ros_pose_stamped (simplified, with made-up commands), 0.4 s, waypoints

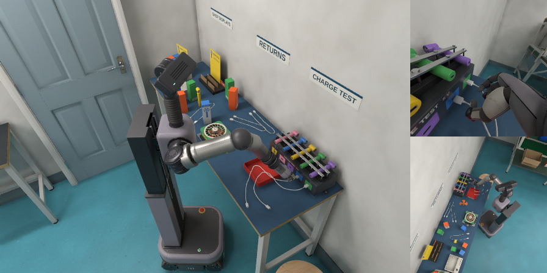R 601 -26 85, 52 30 -80, 50 -87 0, 12, tips 14 22 91, 14 57 92, 5 36 63, -8 34 55. Base. Camera 303 -959 1260, -10 72 -69, 99 5 -9
pose: {position: {x: 0.6009, y: -0.0257, z: 0.0847}, orientation: {x: -0.916, y: -0.245, z: -0.305, w: 0.081}}
gripper: {position: 0.0121}
thumb: {thumb_x: 0.0144, thumb_y: 0.0219, thumb_z: 0.0908}
index: {index_x: 0.0142, index_y: 0.0568, index_z: 0.0919}
middle: {middle_x: 0.0054, middle_y: 0.0364, middle_z: 0.0627}
ring: {ring_x: -0.0083, ring_y: 0.0336, ring_z: 0.0555}
base: {forward: 0.0000, left: 0.0000, turn_left: 0.000}

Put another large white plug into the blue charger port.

pose: {position: {x: 0.6226, y: -0.0142, z: 0.0347}, orientation: {x: -0.910, y: -0.244, z: -0.324, w: 0.084}}
gripper: {position: 0.0054}
thumb: {thumb_x: 0.0144, thumb_y: 0.0251, thumb_z: 0.0898}
index: {index_x: 0.0147, index_y: 0.0518, index_z: 0.0905}
middle: {middle_x: 0.0054, middle_y: 0.0364, middle_z: 0.0617}
ring: {ring_x: -0.0083, ring_y: 0.0342, ring_z: 0.0557}
base: {forward: 0.0002, left: 0.0002, turn_left: 0.000}
